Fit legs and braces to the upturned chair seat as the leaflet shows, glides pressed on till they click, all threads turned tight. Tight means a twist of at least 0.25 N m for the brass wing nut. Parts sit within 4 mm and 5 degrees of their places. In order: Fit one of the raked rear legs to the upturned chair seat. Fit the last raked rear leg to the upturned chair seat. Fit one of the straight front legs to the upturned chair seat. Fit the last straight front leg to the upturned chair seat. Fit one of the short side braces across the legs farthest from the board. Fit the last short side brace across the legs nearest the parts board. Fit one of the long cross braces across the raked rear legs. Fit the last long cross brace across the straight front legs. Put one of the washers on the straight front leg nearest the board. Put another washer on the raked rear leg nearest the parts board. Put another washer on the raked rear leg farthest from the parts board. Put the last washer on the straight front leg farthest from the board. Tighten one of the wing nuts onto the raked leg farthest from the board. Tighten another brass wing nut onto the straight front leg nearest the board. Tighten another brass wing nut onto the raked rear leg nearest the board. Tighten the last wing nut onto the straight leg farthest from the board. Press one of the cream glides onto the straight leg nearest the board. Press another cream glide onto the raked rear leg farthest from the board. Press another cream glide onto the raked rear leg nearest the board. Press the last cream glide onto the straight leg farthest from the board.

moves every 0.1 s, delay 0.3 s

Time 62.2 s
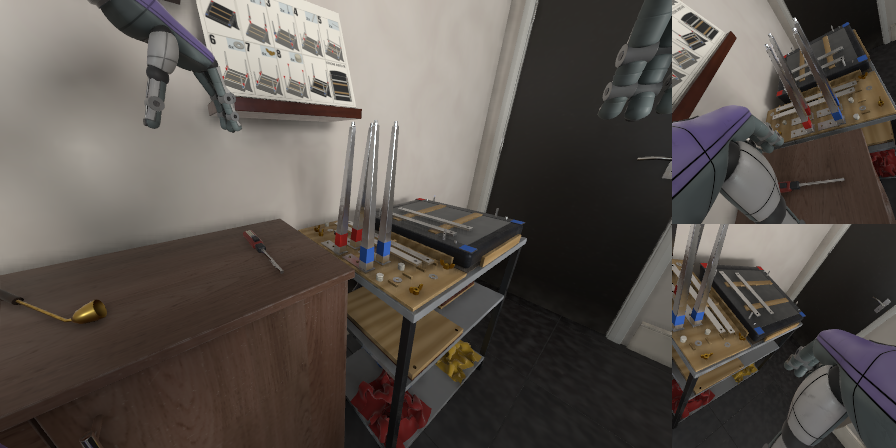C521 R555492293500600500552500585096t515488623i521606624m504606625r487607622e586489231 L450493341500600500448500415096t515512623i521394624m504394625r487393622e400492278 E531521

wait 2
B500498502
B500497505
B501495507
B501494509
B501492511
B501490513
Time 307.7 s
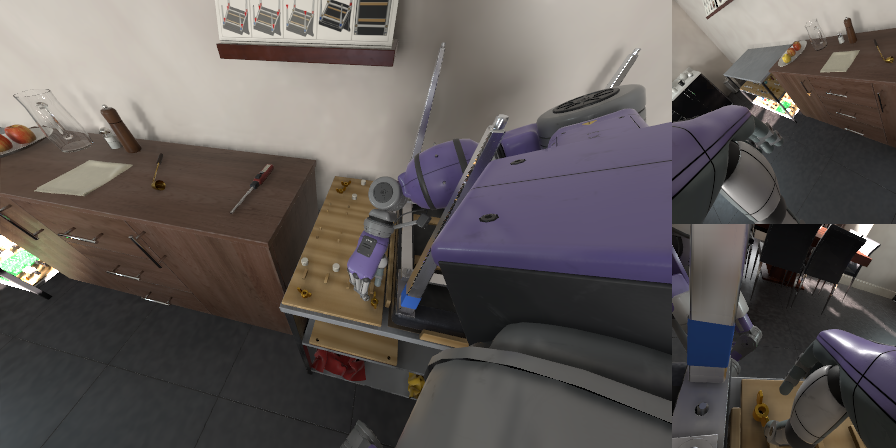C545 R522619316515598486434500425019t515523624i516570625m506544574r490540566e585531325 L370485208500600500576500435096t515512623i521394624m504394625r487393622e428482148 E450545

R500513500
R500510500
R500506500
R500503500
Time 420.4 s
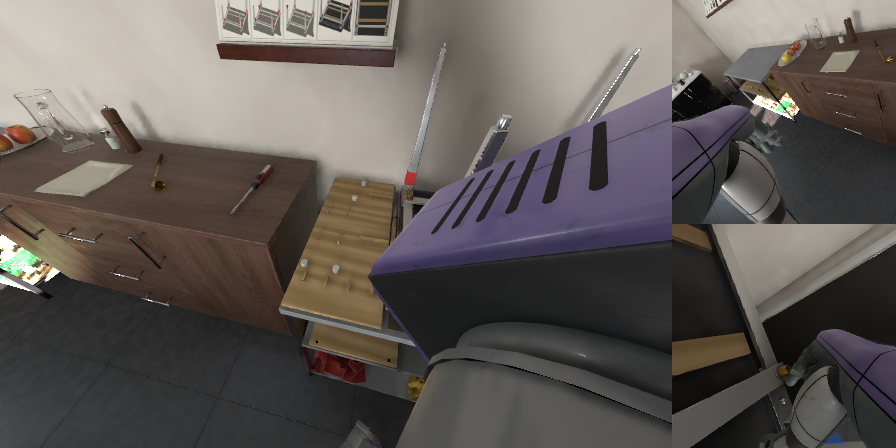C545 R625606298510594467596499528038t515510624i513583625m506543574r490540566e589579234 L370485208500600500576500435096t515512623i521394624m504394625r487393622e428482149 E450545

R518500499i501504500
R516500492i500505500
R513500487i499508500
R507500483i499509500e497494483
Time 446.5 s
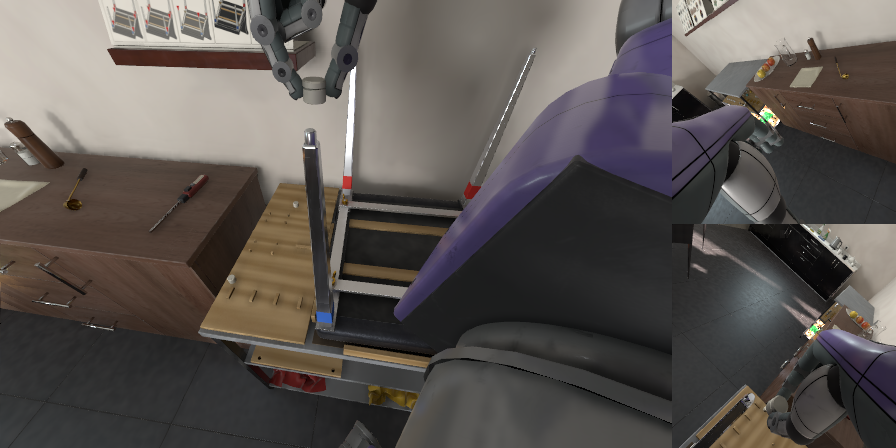C545 R496510303500600500401500489006t515531624i516560625m507545563r490542556e582499319 L370485208500600500576500435096t515512623i521394624m504394625r487393622e428482149 E450545

R500502495
R499505491
R499506488
R500506489
R500505493
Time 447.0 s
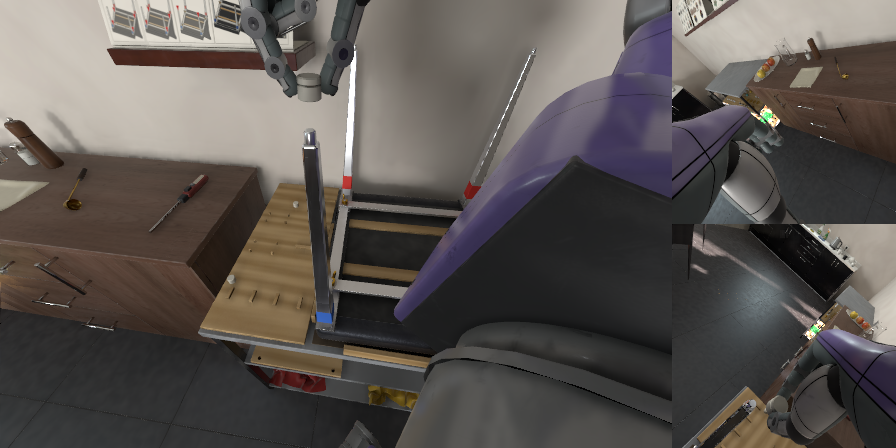C545 R495510301500600500401500489006t515531624i516560625m507545563r490542556e582498318 L370485208500600500576500435096t515512623i521394624m504394625r487393622e428482149 E450545

R500504497
R500503500
hold
hold
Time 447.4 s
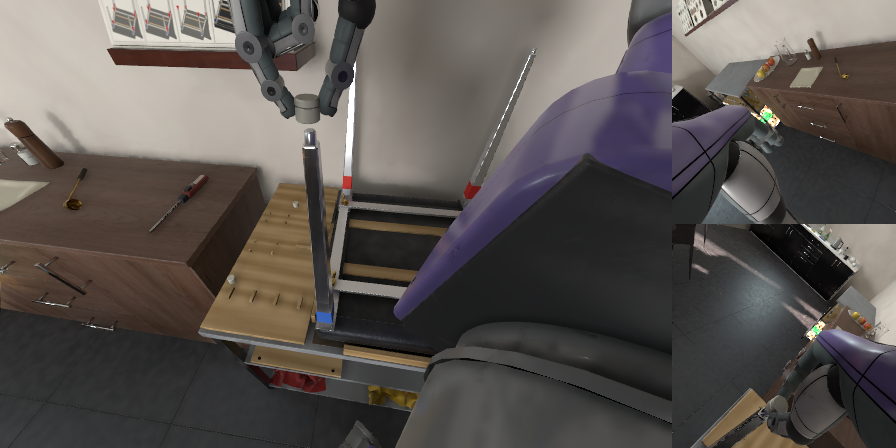C545 R495512297500600500401500489006t515531624i516560625m507545563r490542556e583498318 L370485208500600500576500435096t515512623i521394624m504394625r487393622e428482149 E450545

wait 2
R500501500
R500502499
R500503499
R500502500
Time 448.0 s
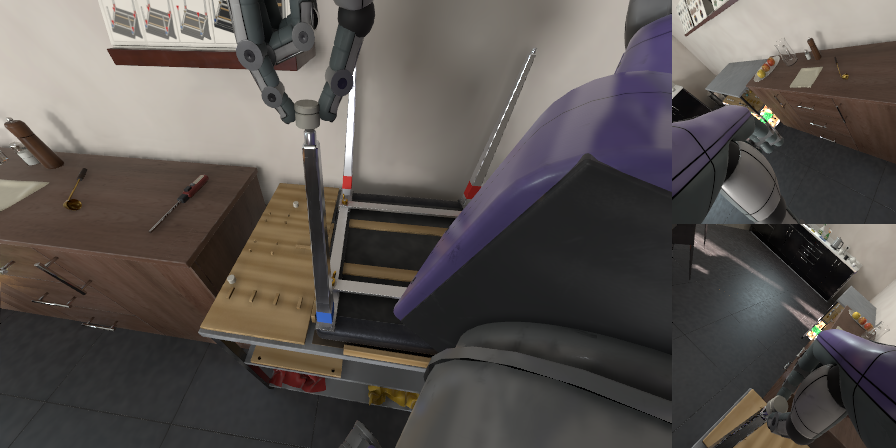C545 R495513297500600500401500489006t515531624i516560625m507545563r490542556e583499318 L370485208500600500576500435096t515512623i521394624m504394625r487393622e428482149 E450545

hold
R500501501
hold
R500501500
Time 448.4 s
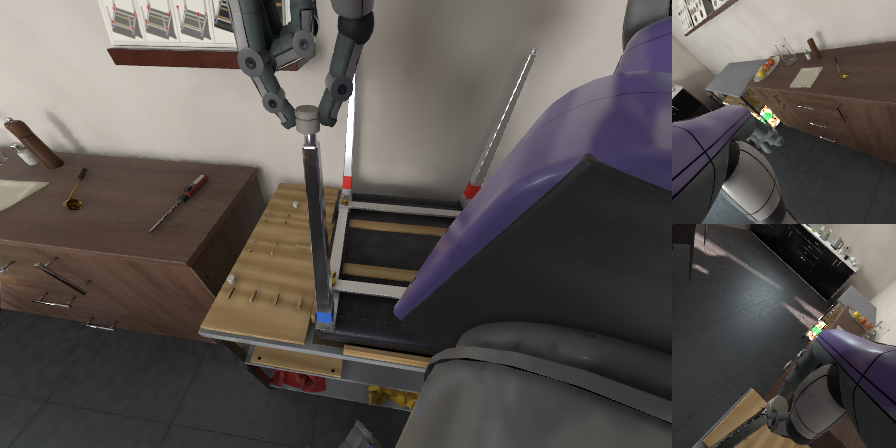C545 R495514297500600500401500489006t515531624i516560625m507545563r490542556e583499319 L370485208500600500576500435096t515512623i521394624m504394625r487393622e428482149 E450545

R500502500
R500502500
R500502500
R499503500
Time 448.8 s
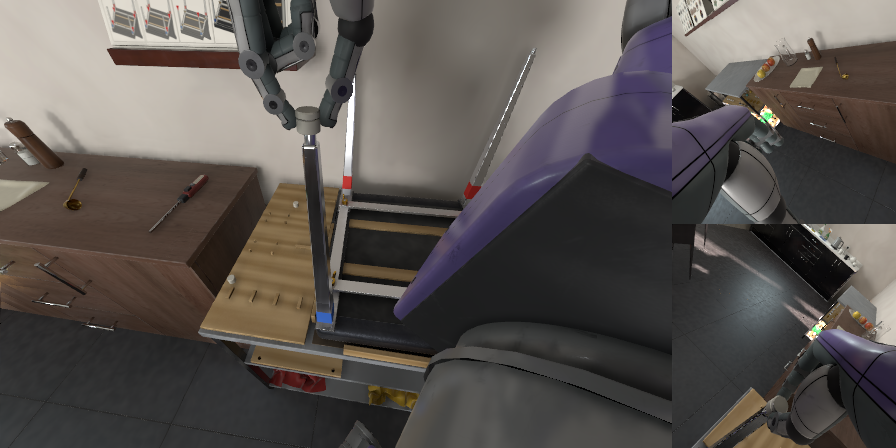C545 R495514297500600500401500489006t515531624i516560625m507545563r490542556e583499319 L370485208500600500576500435096t515512623i521394624m504394625r487393622e427482149 E450545

R499504500
R500504500
R500502500
hold
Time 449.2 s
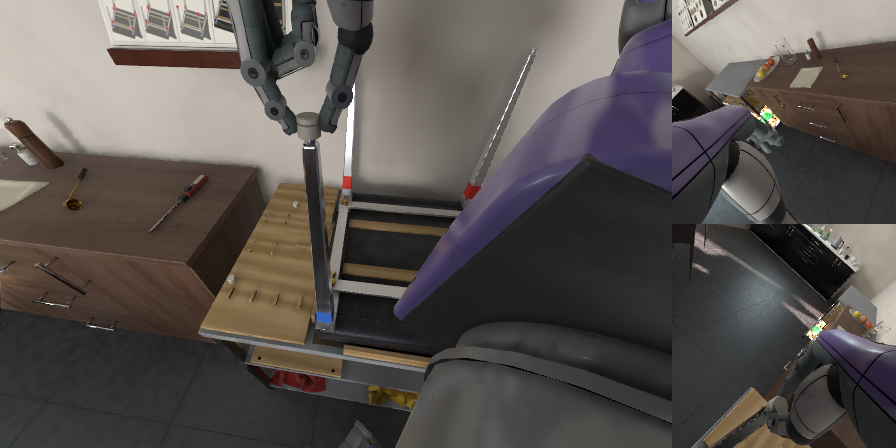C545 R495516297500600500401500489006t515531624i516559625m507545563r490542556e583500319 L370485208500600500576500435096t515512623i521394624m504394625r487393622e427482149 E450545

hold
Rt501506499i501495499
Rt500501500i500499500
Rt500499500i500501500
Rt500499500i500501500
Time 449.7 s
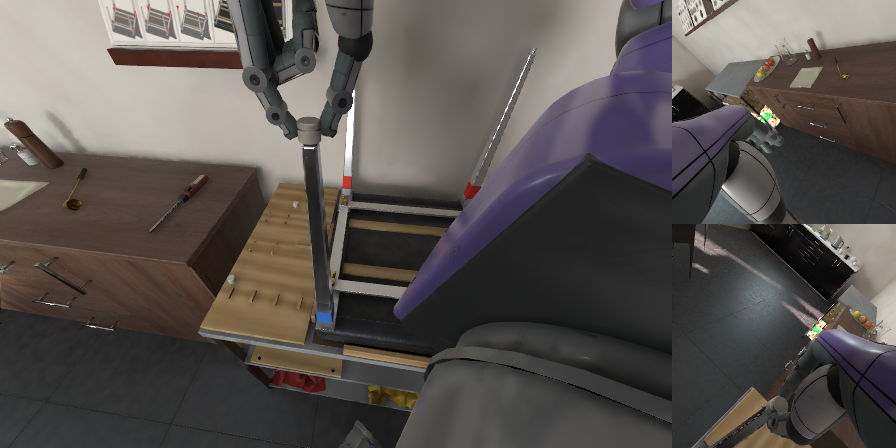C545 R495516297500600500401500489006t515531624i516560625m507545563r490542556e583501319 L370485208500600500576500435096t515512623i521394624m504394625r487393622e427482149 E450545

Rt500498500i500502500
Rt500497500i500503500
Rt500492500i499510500m500500502r500499504
Rt500487500i499515500m500499507r500499505
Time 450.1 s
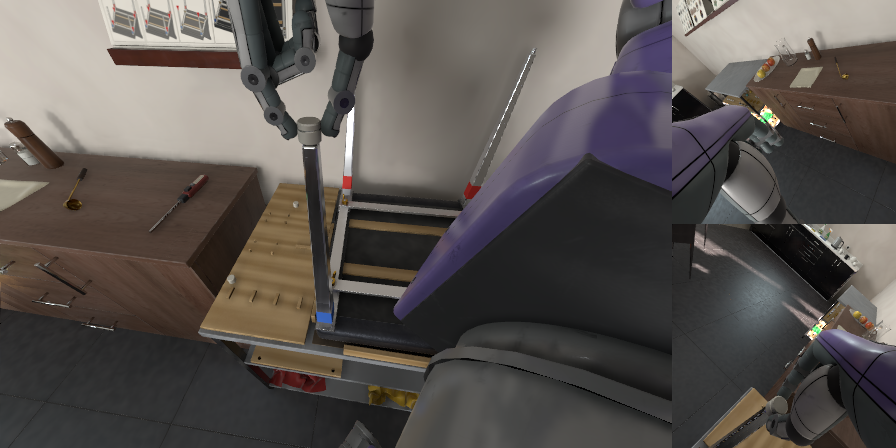C545 R495516297500600500401500489009t515529624i516561625m507545563r490542556e583501319 L370485208500600500576500435096t515512623i521394624m504394625r487393622e428482149 E450545

Rt500490500m500498508r500499505
Rm500499507r500499505
Ri500502500r500499505
Rt500499500m500501502
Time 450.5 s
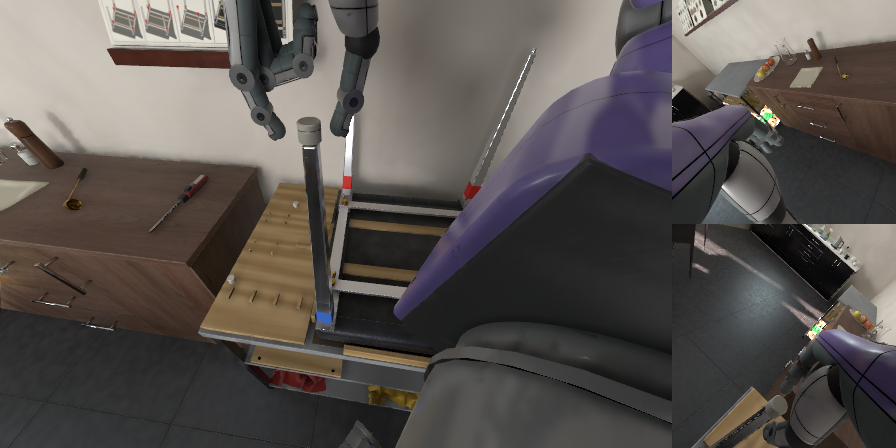C545 R495516297500600500401500489025t515519624i515574625m507544568r490541560e583501319 L370485208500600500576500435096t515512623i521394624m504394625r487393622e428482149 E450545

hold
Rm500500501
hold
hold
R500498500
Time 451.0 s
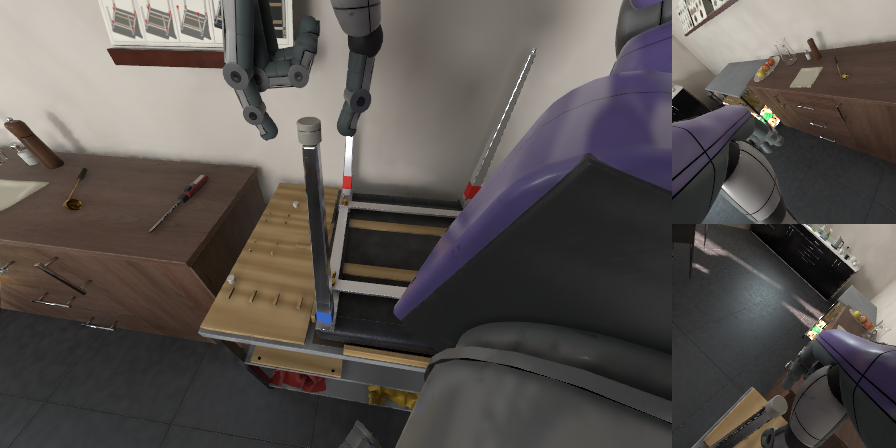C545 R495516297500600500401500489030t515515624i515578625m507543574r490540566e583501319 L370485208500600500576500435096t515512623i521394624m504394625r487393622e428482149 E450545

R500493500
R501490500
R502488500
R507489500
R513492501
R517496502
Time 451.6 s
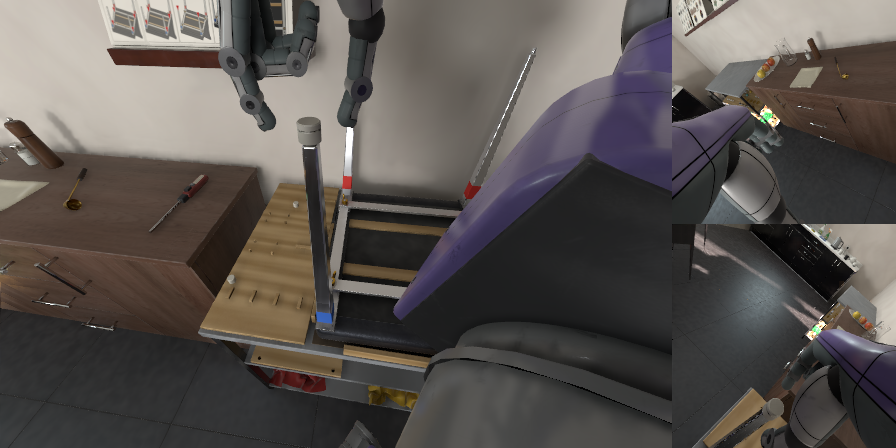C545 R495514297500600500401500489030t515515624i515578625m507543574r490540566e583499319 L370485208500600500576500435096t515512623i521394624m504394625r487393622e428482149 E450545

R518500502
R513503501
R506506500
R501508500
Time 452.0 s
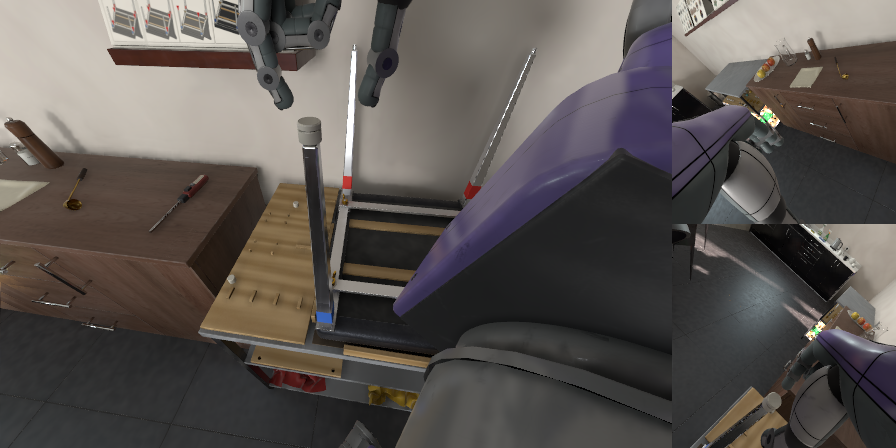C545 R500511297499600500401499489030t515515624i515578625m507543574r490540566e584502319 L370485208500600500576500435096t515512623i521394624m504394625r487393622e428482149 E450545

R500508500
R500509500i500501500
R500511500
R500513501
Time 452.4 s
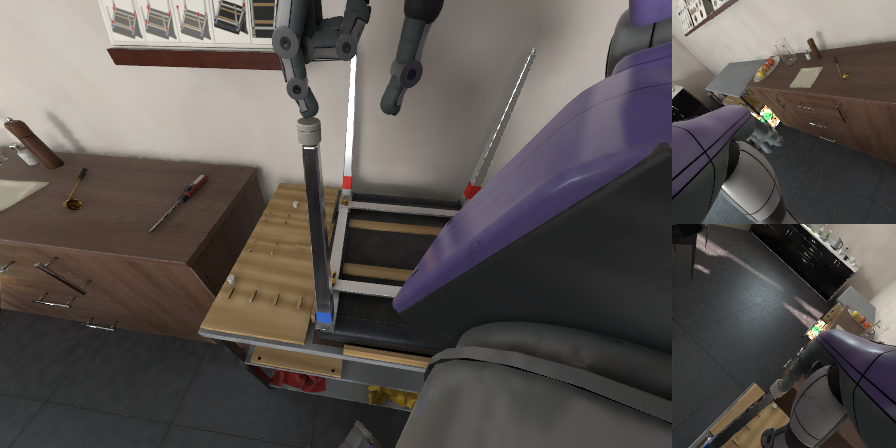C545 R503513297499600500401499489030t515515624i515578625m507543574r490540566e585507320 L370485208500600500576500435096t515512623i521394624m504394625r487393622e428482149 E450545

R500514501i500502501
R501515501i500503502
hold
R500514501501500495500i501504502
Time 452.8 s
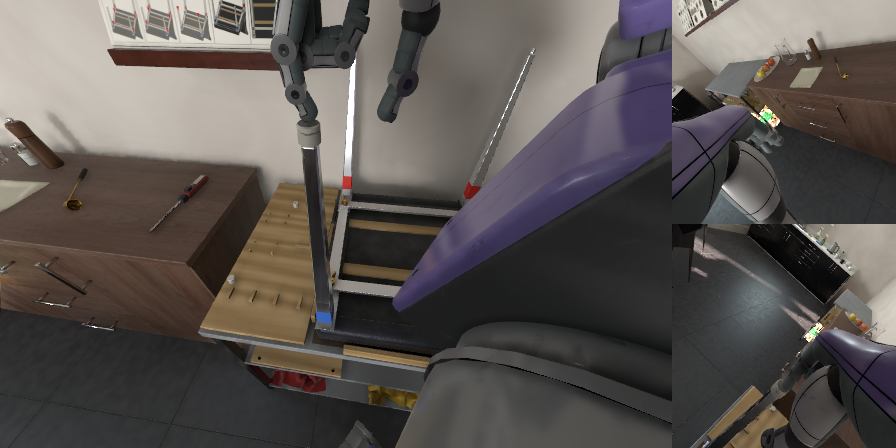C545 R503513297497600499401497489030t515515624i515577624m507543574r490540566e585509321 L370485208500600500576500435096t515512623i521394624m504394625r487393622e427482149 E450545

Ri501504502
hold
R500512501t500505500i500497501
R500508501i500496501
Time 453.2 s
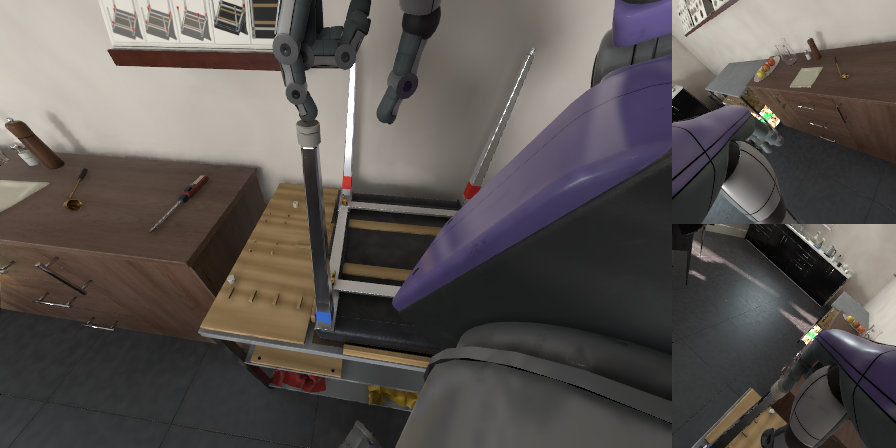C545 R503513297495600499401495490029t515515624i515576625m507543574r490540566e585511322 L370485208500600500576500435096t515512623i521394624m504394625r487393622e427482149 E450545

R500503501t500505500
R501498501t500504500i501495500
R501495505
R500492513500500498500t501513498i502485497m500500498r500500498
R500503524t502523493i503477493m500500497r500500497
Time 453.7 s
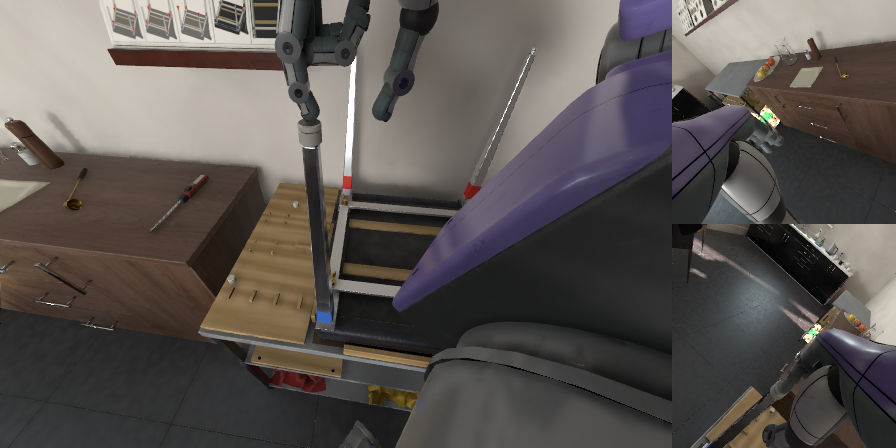C545 R503513297497600500401497490024t515520624i515575626m507543574r490540566e586509321 L370485208500600500576500435096t515512623i521394624m504394625r487393622e428482149 E450545

R501526534499501499500t499498501i499503501m500500501r500500501
R501547537498501499500t499490502i498512503
R500557535t499487503
R496560529e491564508
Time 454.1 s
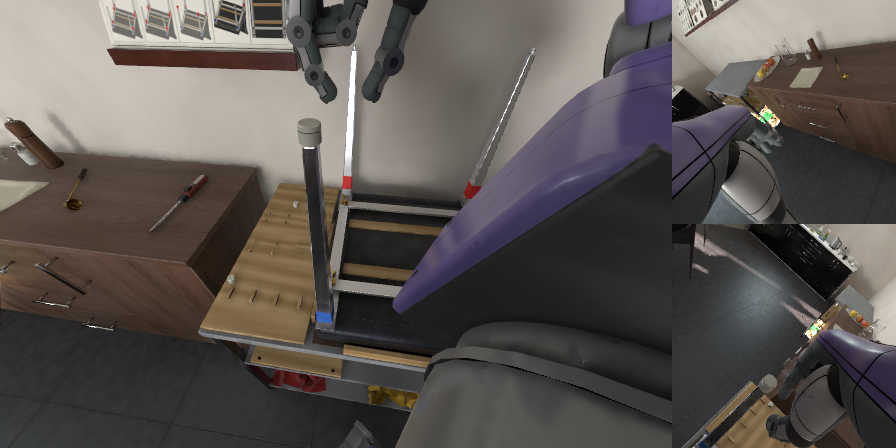C545 R503512303500600500401500489002t516534622i517558622m507543572r490540564e585508321 L370485208500600500576500435096t515512623i521394624m504394625r487393622e428482149 E450545

R491560523e495558500
R487562520
R483561518
R479561516501499500500
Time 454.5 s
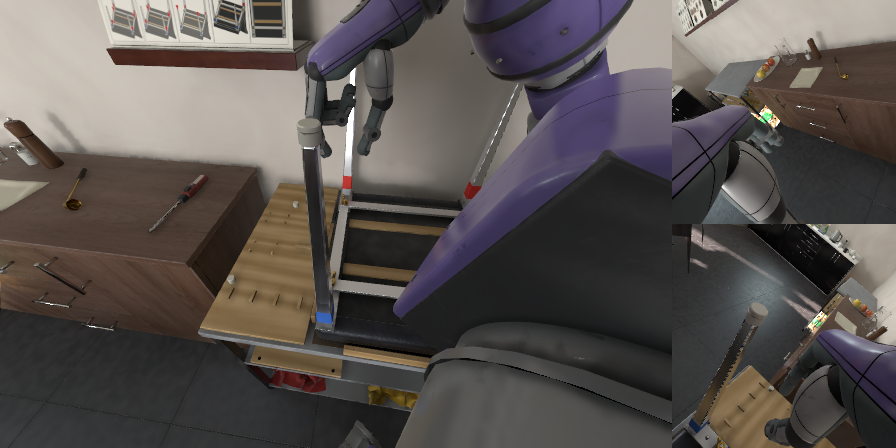C545 R503534317500600497400500490017t515524624i515570625m507543574r490540566e582534327 L370485208500600500576500435096t515512623i521394624m504394625r487393622e427482148 E450545

R476559513
R472559511
R468559510502499501500e492506503
R465557510e483514506
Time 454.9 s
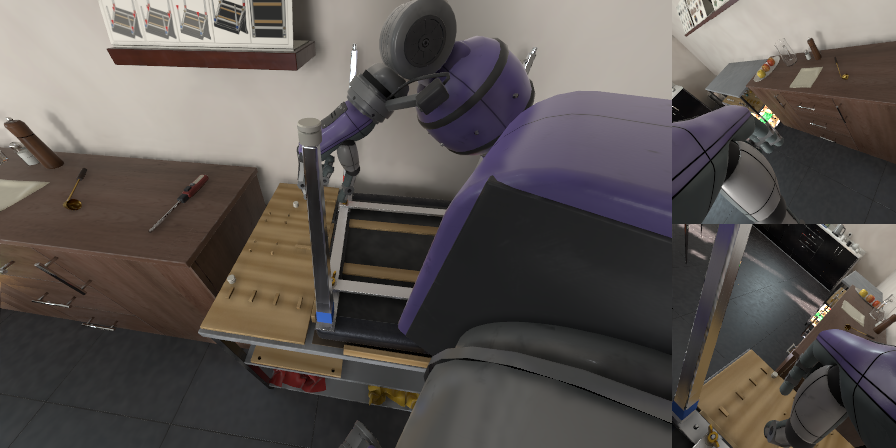C545 R496559324501600497401501490018t515523624i515570625m507543574r490540566e581551324 L370485208500600500576500435096t515512623i521394624m504394625r487393622e428482149 E450545

R463554510502499502500e472530504
R461552509e465540500
R459550507
R462543506501500501500
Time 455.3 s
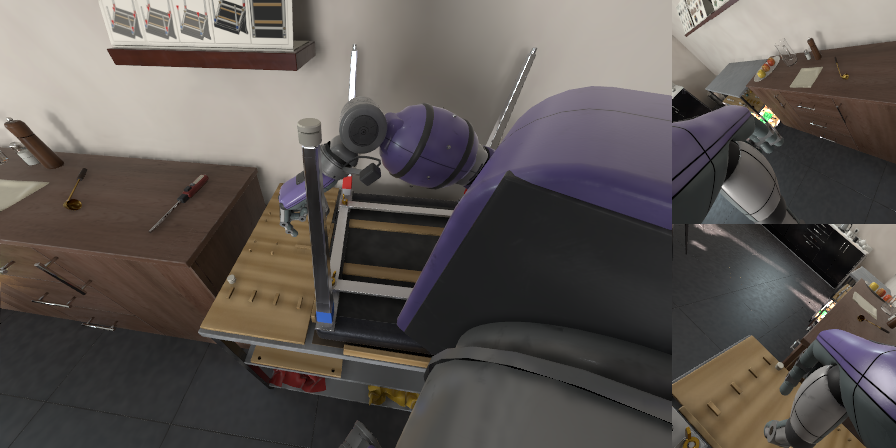C545 R484584329501600498401501488018t515523624i515570625m507543574r490540566e577555325 L370485208500600500576500435096t515512623i521394624m504394625r487393622e428482149 E450545

R469533505
R479521504
R490509502
R497502501501500501500
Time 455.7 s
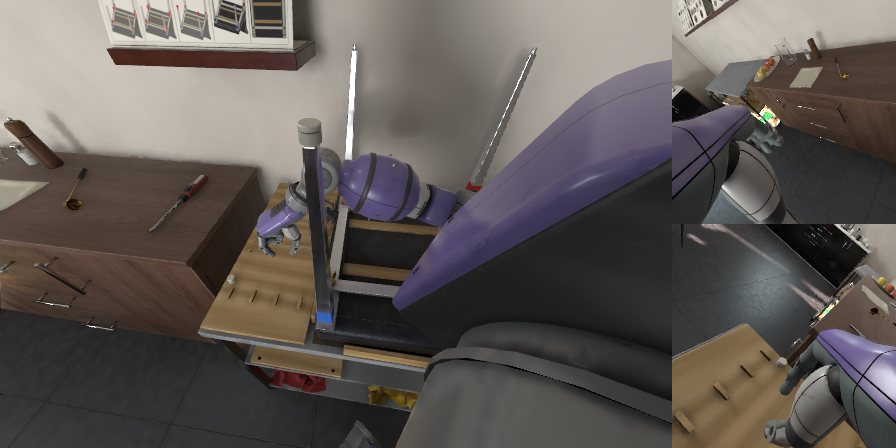C545 R468605332500600499401500487018t515523624i515570625m507543574r490540566e562571324 L370485208500600500576500435096t515512623i521394624m504394625r487393622e428482149 E450545

hold
hold
R500499499
R499499498 B501498500
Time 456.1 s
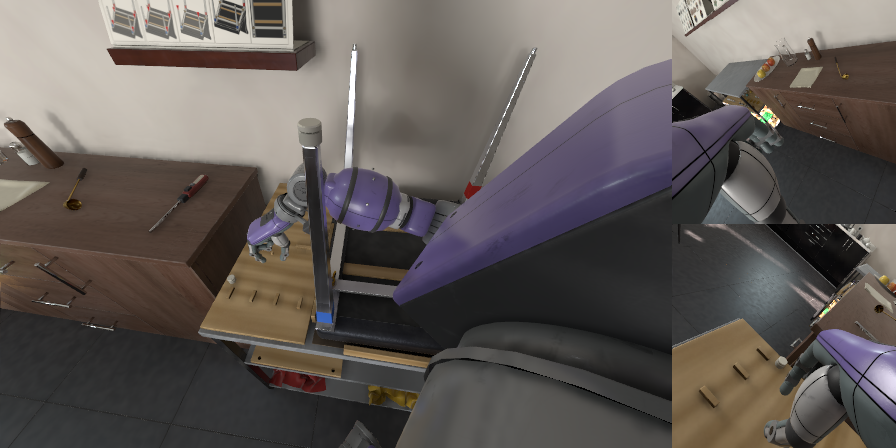C545 R462610333500600499401500487018t515523624i515570625m507543574r490540566e557575323 L370485208500600500576500435096t515512623i521394624m504394625r487393622e428482149 E450545

R499500497 B501497500
hold
hold
hold
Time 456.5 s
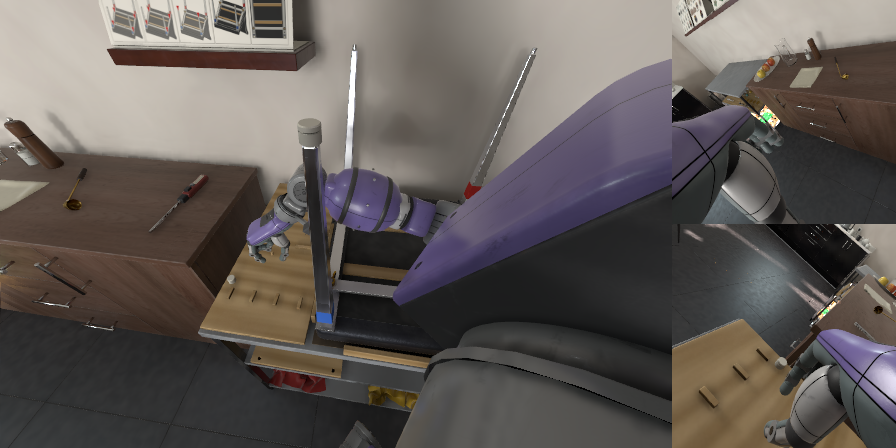C545 R462610333500600500401500487018t515523624i515570625m507543574r490540566e557576323 L370485208500600500576500435096t515512623i521394624m504394625r487393622e428482149 E450545

hold
hold
hold
hold
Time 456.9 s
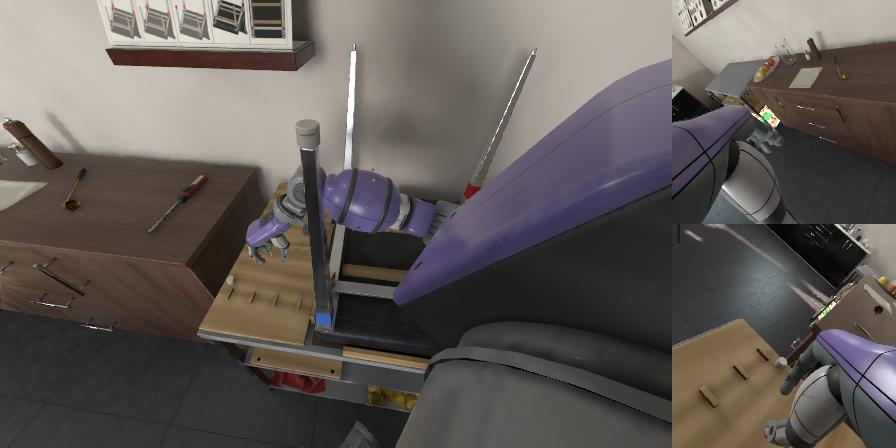C545 R462610332500600500401500487018t515523624i515570625m507543574r490540566e557576323 L370485208500600500576500435096t515512623i521394624m504394625r487393622e428482149 E450545

hold
R490499501
R478500503
R466507505500501500500
R458515505500502500500
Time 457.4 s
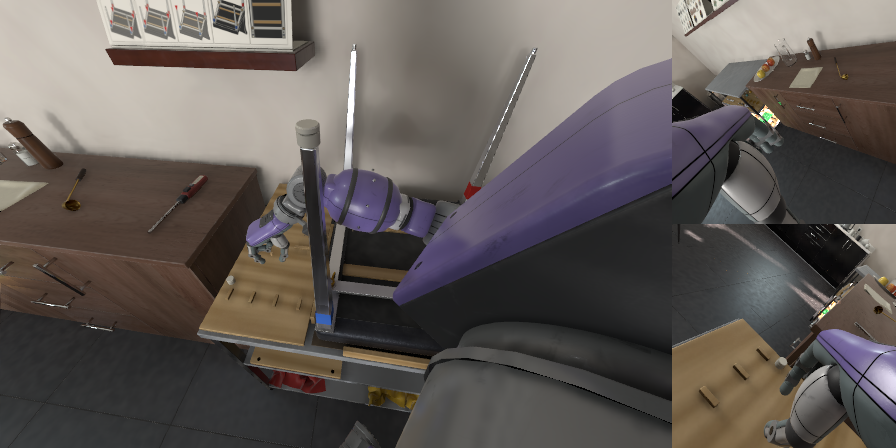C545 R462610332500600500401500487018t515523624i515570625m507543574r490540566e557576323 L370485208500600500576500435096t515512623i521394624m504394625r487393622e428482149 E450545

R454515501500503500500
R454512496
R464511495501501500500
R476512497501501500500
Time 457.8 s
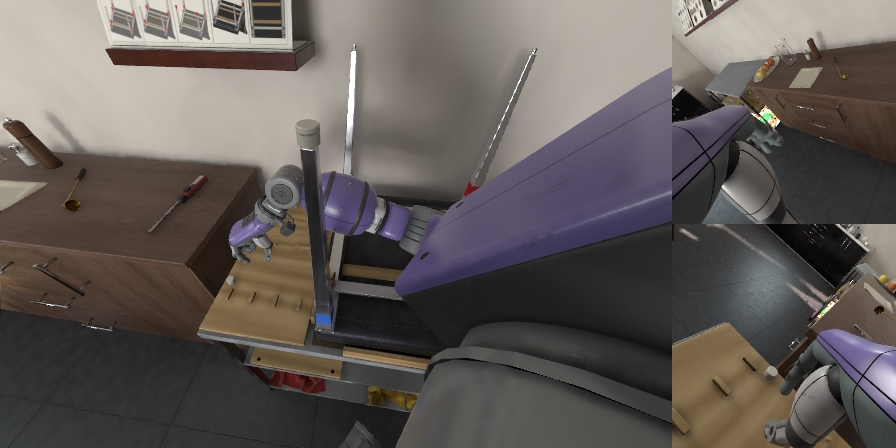C545 R449613334500600499401500488018t515523624i515570625m507543574r490540566e543579323 L370485208500600500576500435096t515512623i521394624m504394625r487393622e428482149 E450545

R488508499
hold
hold
hold
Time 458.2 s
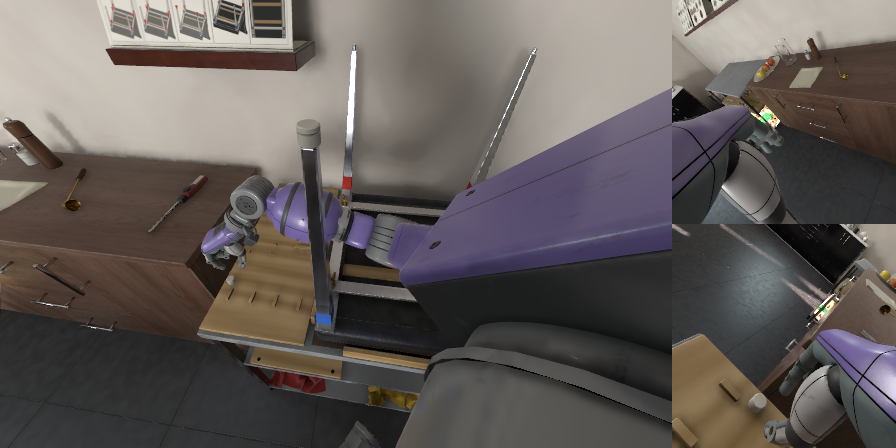C545 R434618333501600499400500490018t515523624i515570625m507543574r490540566e528582321 L370485208500600500576500435096t515512623i521394624m504394625r487393622e428482149 E450545

R499504494
R498509488501500501500
R498514490
R499515496
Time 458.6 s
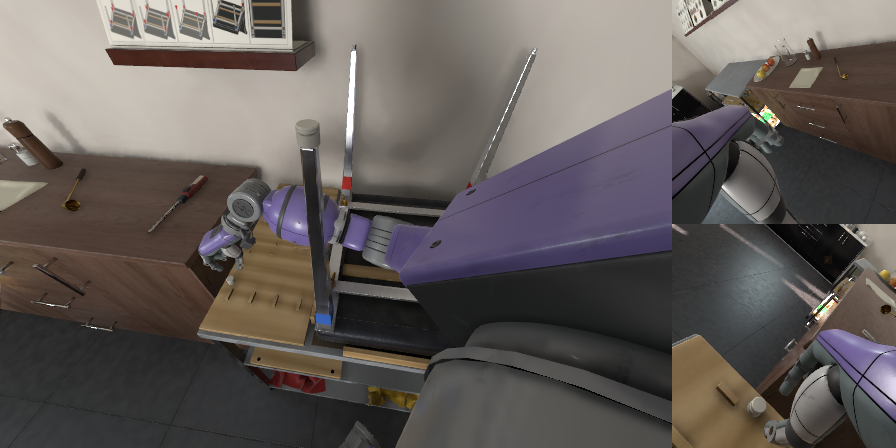C545 R433619333500600500400500491018t515523624i515570625m507543574r490540566e527582320 L370485208500600500576500435096t515512623i521394624m504394625r487393622e428482149 E450545

R500513499
R500510500
R500506500
R500503500
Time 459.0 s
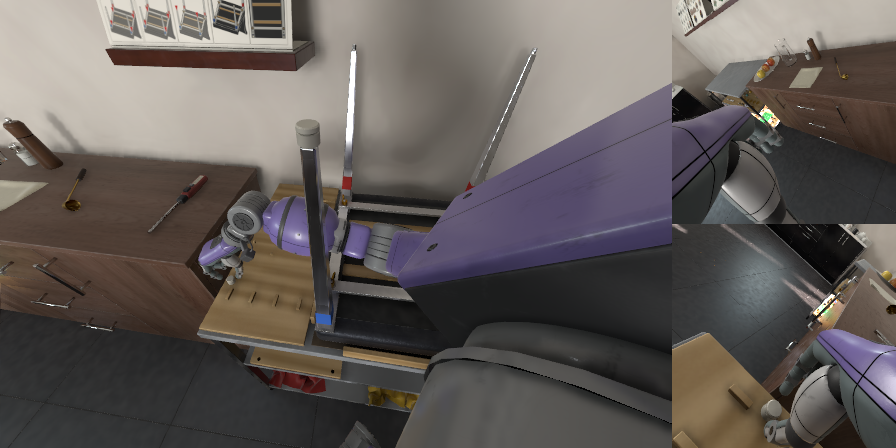C545 R432625329499600501400499491018t515523624i515570625m507543574r490540566e528585318 L370485208500600500576500435096t515512623i521394624m504394625r487393622e428482149 E450545

hold
hold
hold
Rt500505500i500495500
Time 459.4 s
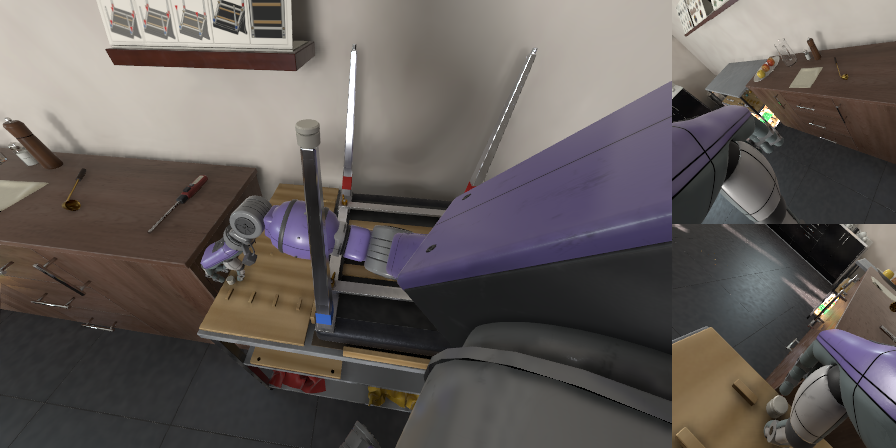C545 R432627329499600501400499491018t515523624i515570625m507543574r490540566e528585317 L370485208500600500576500435096t515512623i521394624m504394625r487393622e428482149 E450545

hold
Rt500505500i500495500
Rt500504500i500495500
Rt500504500i500495500
Rt500504500i501495500
Rt499499500i500498500
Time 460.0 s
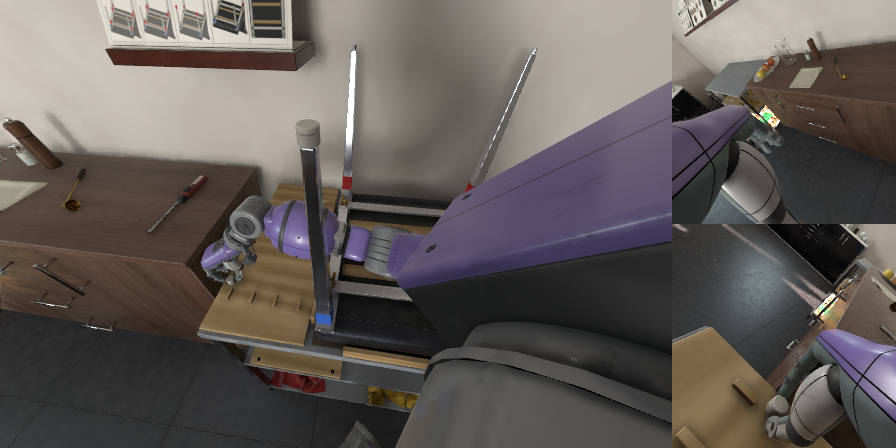C545 R432627329499600501400499491011t515528624i515565625m507543574r490540566e528585317 L370485208500600500576500435096t515512623i521394624m504394625r487393622e428482149 E450545

Rt500504498i501495498m500500499r500500499
Rt501509497i501490496m500500497r500500497
Rt502514496i502488496
Rm500500497r500500497
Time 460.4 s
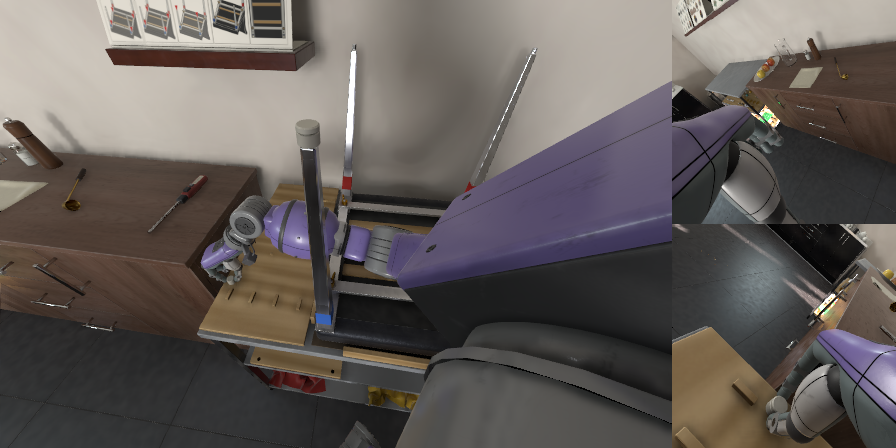C545 R432627329499600501400499491007t515530625i516562626m507543574r490540566e528585317 L370485208500600500576500435096t515512623i521394624m504394625r487393622e428482149 E450545

Rt501512497m500500497r500500497
Rm500500497r500500497
Rm500500497r500500497
hold
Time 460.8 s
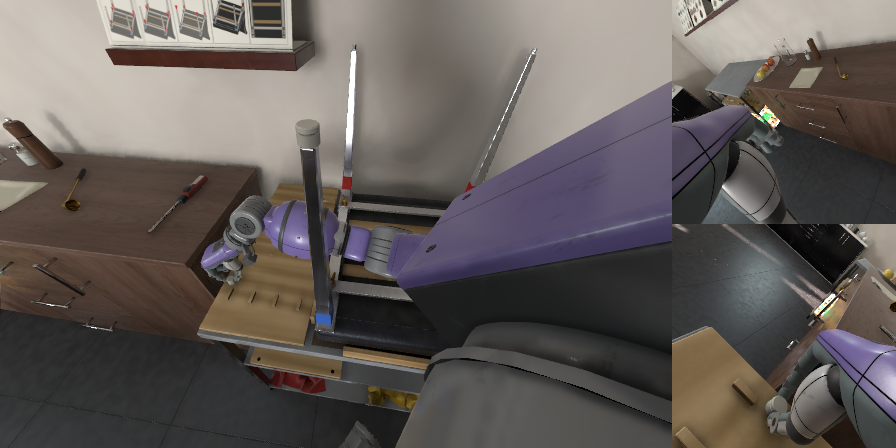C545 R432627329499600501400499491005t516532624i516560625m507543571r490540563e528585317 L370485208500600500576500435096t515512623i521394624m504394625r487393622e428482149 E450545

Rm500500497r500501497
hold
R500496500m500500497r500501498
R500489500
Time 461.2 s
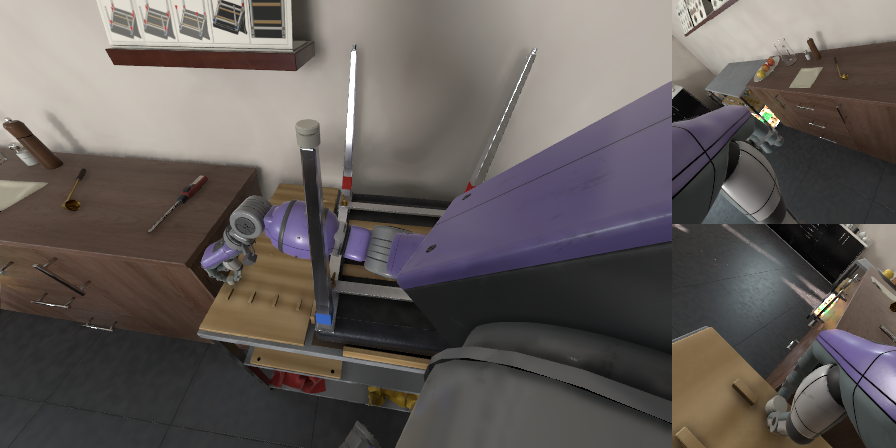C545 R432627329499600501400499491005t515532624i516560625m507544568r490540559e528585317 L370485208500600500576500435096t515512623i521394624m504394625r487393622e428482149 E450545

R502479502m500501498r500501499
R504470505
R511462512
R519457520500501499500m500501499r499501499
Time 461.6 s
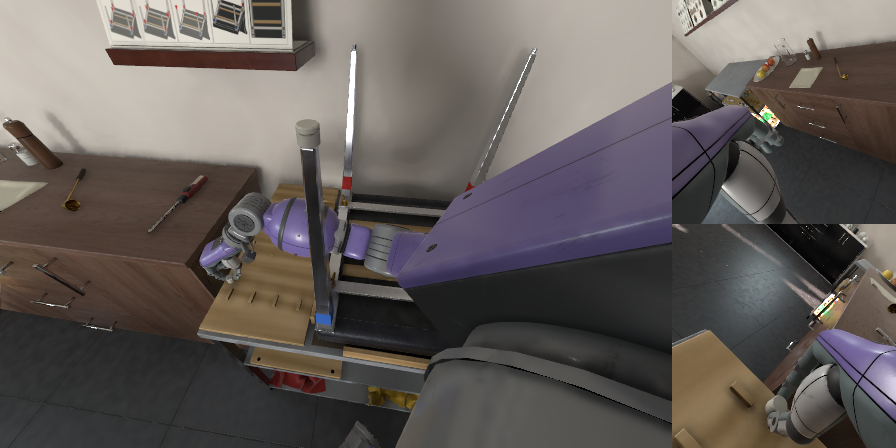C545 R432624329499600501400499491005t515532624i516560625m507544564r490541557e528585318 L370485208500600500576500435096t515512623i521394624m504394625r487393622e428482149 E450545

R526456527500503498500
R531457531500505498500
R536459533500507497500
R539460534499509497500
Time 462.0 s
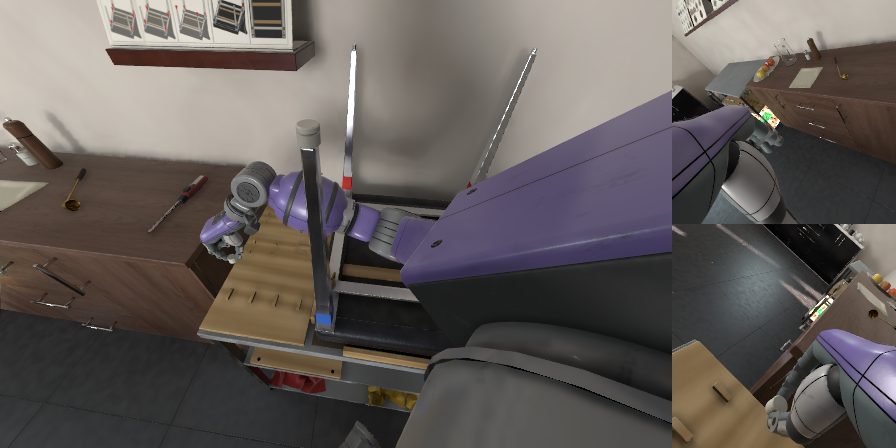C545 R438607336500600501400500492006t516532624i516560625m507545563r490543556e531580323 L370485208500600500576500435096t515512623i521394624m504394625r487393622e428482149 E450545

R541462535499511496500
R543465534500513496500
R545465534500514496500
R545467532499515496500
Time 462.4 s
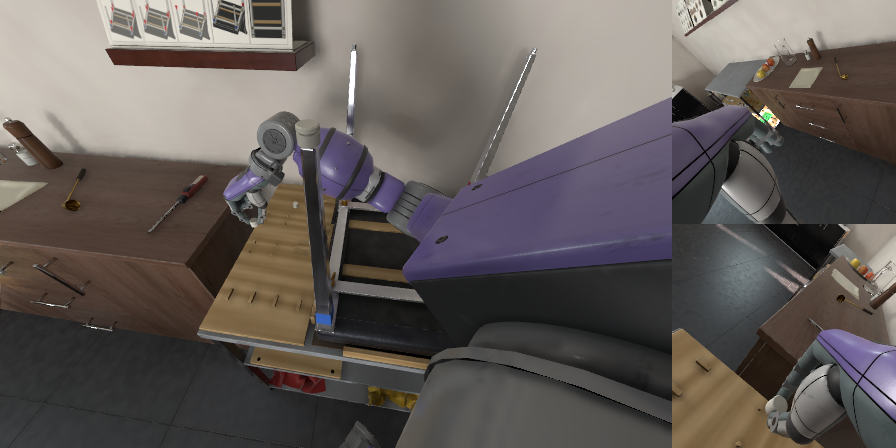C545 R454590349503600500400503503006t516532624i516560625m507545563r489543555e540570330 L370485208500600500576500435096t515512623i521394624m504394625r487393622e428482149 E450545

R546467531499516495500
R548468530499517495500
R549469528499518496500
R551468528499520496500
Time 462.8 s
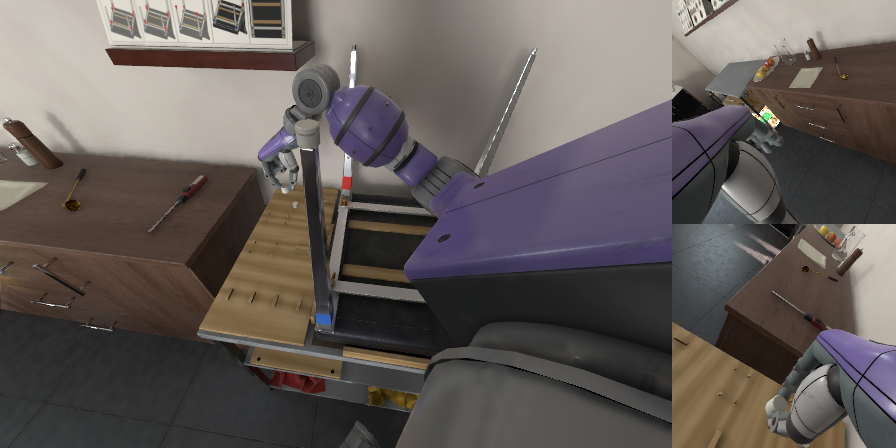C545 R473576363509600498403509524006t516532624i516560625m507545563r489543555e551560334 L370485208500600500576500435096t515512623i521394624m504394625r487393622e428482149 E450545

R552469526498520496500
R553469525498520497500
R553470524499521497500
R554470522499522498500
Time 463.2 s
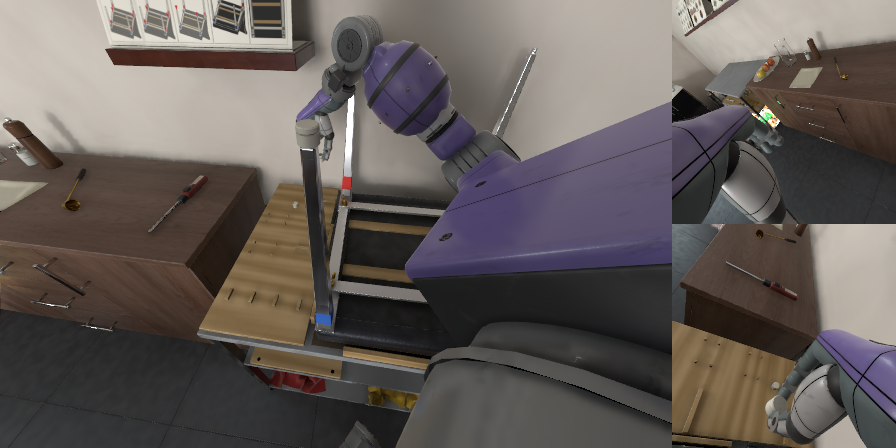C545 R494562375513599494414515549006t516532624i516560625m507545563r489543555e562550334 L370485208500600500576500435096t515512623i521394624m504394625r487393622e427482149 E450545

R556469520499523499500
R557470518499523499500
R557471517500523499500
R557472515501523499500
